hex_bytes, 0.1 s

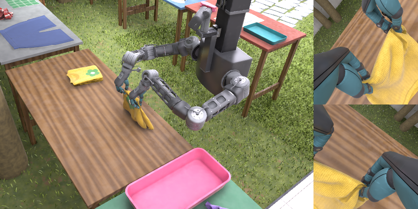R -129 1147 1512, 21 97 14, -80 25 -55, 1, tips 15 37 125, 22 53 126, 5 52 126, -13 47 121. L -40 1151 1398, 21 98 2, 97 -21 11, 1, tips 15 -35 125, 21 -52 125, 2 -50 126, -13 -47 122. Base. Camera 1335, 4 63 77, 100 -6 0

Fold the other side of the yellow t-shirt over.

7F9875820800800800FFF8008008008008008008008008008008008007C479B827800800800FFF800800800800800800800800800800800800800800800
